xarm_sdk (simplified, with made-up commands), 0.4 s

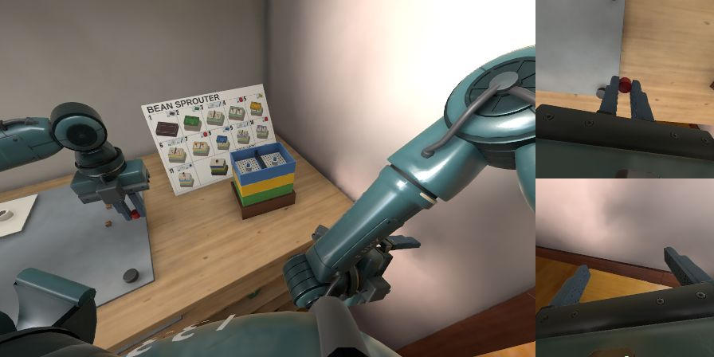R 352 -170 93, 48 -82 -33, 38 -15 91, 110. L 314 384 125, -1 1 -100, 60 -80 -2, 18. Base. Camera 110 22 489, 72 19 -67, 26 -97 0
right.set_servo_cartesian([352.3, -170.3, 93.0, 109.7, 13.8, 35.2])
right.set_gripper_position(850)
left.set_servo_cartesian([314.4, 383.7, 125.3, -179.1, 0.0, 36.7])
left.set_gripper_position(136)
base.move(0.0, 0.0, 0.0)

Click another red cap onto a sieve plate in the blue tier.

right.set_servo_cartesian([352.3, -170.4, 92.9, 109.7, 13.9, 35.2])
left.set_servo_cartesian([380.8, 314.7, 155.5, -179.3, -0.5, 36.7])
left.set_gripper_position(3)
base.move(0.1, 0.2, 0.0)
